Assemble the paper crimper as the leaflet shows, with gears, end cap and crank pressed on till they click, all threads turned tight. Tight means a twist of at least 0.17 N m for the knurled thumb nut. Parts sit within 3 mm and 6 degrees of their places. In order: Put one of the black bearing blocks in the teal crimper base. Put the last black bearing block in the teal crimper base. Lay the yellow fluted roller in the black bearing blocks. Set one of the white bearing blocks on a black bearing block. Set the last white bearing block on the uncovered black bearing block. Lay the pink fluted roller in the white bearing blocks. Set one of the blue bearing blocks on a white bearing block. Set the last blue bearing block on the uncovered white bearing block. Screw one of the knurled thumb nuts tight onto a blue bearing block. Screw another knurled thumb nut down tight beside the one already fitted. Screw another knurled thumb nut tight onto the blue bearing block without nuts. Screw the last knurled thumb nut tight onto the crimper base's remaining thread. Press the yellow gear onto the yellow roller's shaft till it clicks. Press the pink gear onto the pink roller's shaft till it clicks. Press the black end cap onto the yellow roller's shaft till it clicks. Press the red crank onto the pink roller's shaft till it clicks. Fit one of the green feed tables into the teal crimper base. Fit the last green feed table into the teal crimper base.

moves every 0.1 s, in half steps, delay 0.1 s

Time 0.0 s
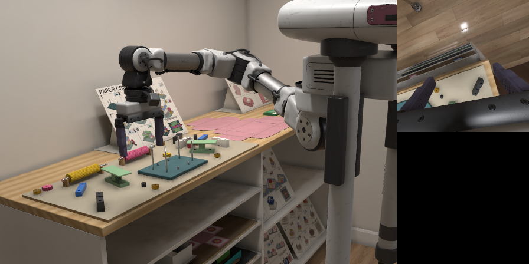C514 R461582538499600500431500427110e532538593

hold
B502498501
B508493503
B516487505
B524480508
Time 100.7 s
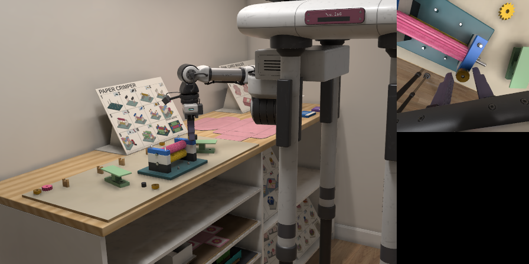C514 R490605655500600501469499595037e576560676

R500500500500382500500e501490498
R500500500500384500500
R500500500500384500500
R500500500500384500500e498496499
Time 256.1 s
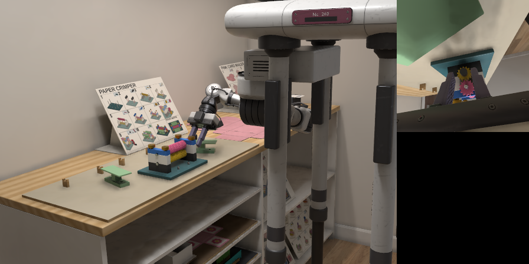C514 R493614673463577447582501443031e589589660

R495496558537500475500
R489506556542500471500
R489506556544502470500
R491504557542502471500
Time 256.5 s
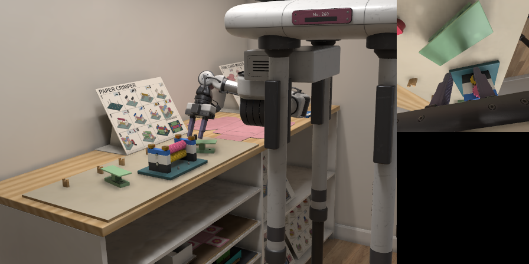C514 R492612686479593471583501444040e583575666

R491504557542500471500
R491502557542500471500
R491502557542502471500
R491500557542502471500
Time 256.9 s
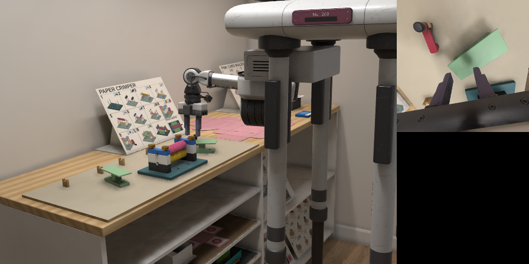C514 R490613698500600501582500443040e573562670

R492498556542500471500
R492496556542500471500
R492500553541500473500
R492512539531500480500
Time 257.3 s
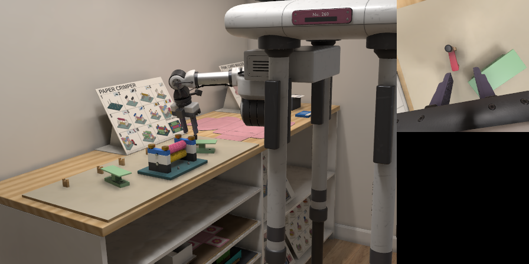C514 R488612712524591535582500443040e562553672

R495522524518500488500
R499518512509500494500
hold
hold
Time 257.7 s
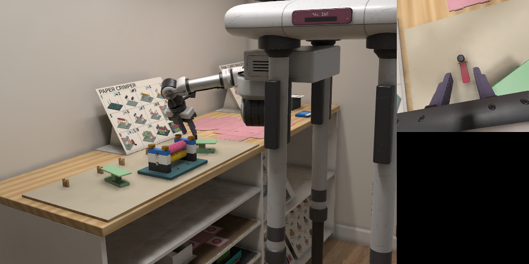C514 R487615715529586542582501443040e558553673

hold
R501526498
R503550500
R503558500
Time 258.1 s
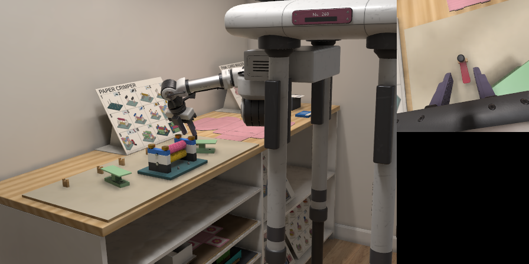C514 R488619715529586542582501443040e558556673

R500548500500498500460
R498528499
R500510500
hold
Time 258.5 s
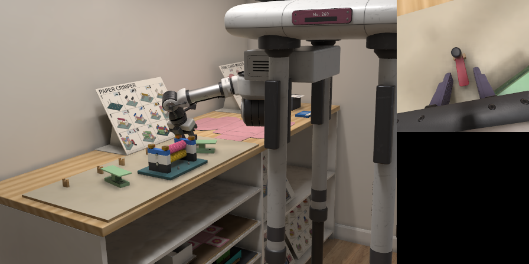C514 R488627715528586543583501443040e557559674

hold
hold
hold
hold
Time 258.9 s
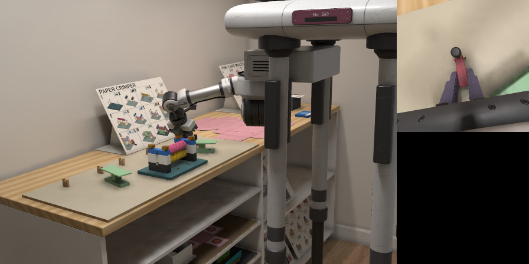C514 R488627715528586542583501443017e558559674

hold
R500476500e503498500
R500450497497500500500e507486497
R503424490490500507500e520466492
R504414481481500513500e529468491
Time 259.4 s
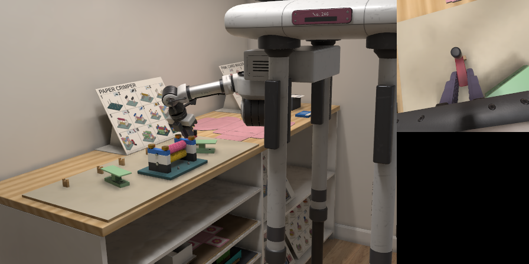C514 R488618714527588540582501443017e560556673

R504432466468500521500e541488490
R508462454459502527500e551514490
R509484450454502531500
R507494449452500532500
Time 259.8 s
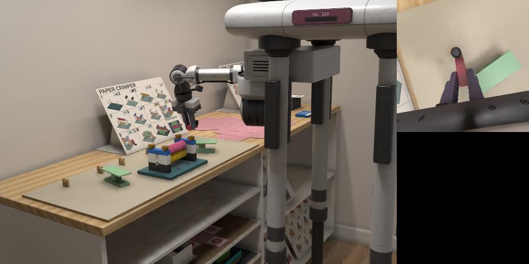C514 R489608705509599514582501443017e570557671

R507498449452500532500
R508498447452500532500
R508498447452500532500
R507496449452500532500
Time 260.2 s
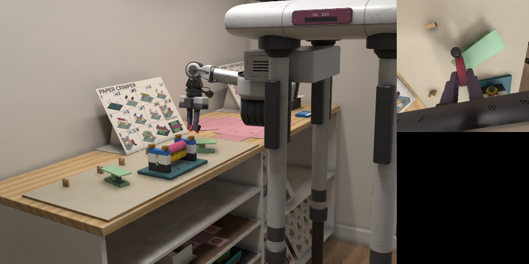C514 R491607694485597480582501443017e580569668

R509494450452500532500
R509492450452498532500
R509490450452498532500e522576476
R509492450454500531500e517582473
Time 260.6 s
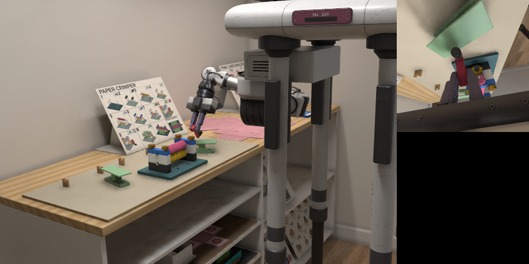C514 R493605682461574446582502443017e586584664

R505508447455500529500
R503526448459498527500
R496542458473498517500
R493548473488500506500
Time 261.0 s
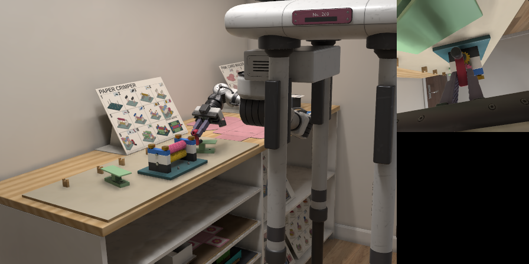C514 R493612672451552430582501443017e588601656

R495532487
R497512498500500500500
hold
R500500500
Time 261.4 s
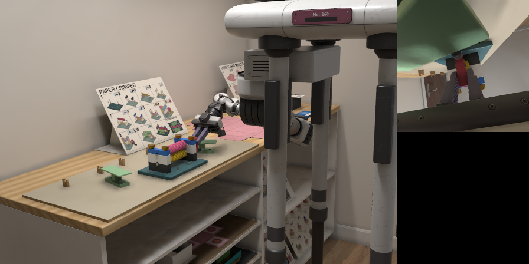C514 R492614671451551430582501443017e588604655

hold
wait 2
R502500501
hold
hold
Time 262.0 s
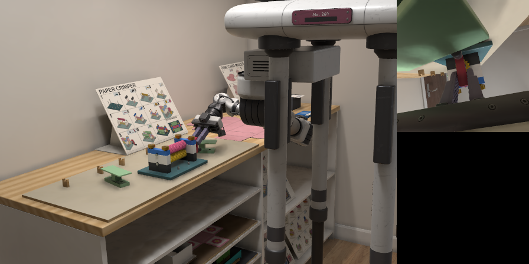C514 R493614671451551430582501443017e588604655

hold
R500500497
R498498496500502503500
R496498495
R497500493
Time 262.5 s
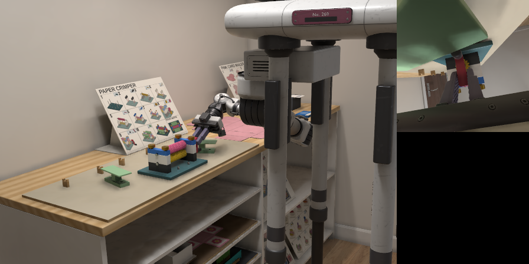C514 R492614670449551430582502442017e589604654

R496500492
R496500495
R496500495
R496500495
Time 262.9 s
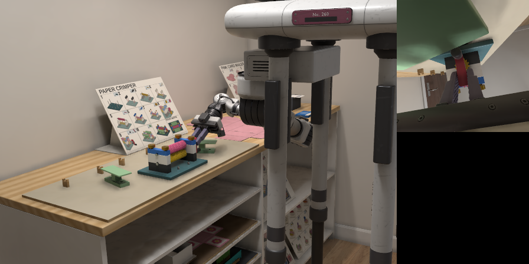C514 R491614669450551430582502442017e589605654

R495500494
R495500494
R495500494
R496498492
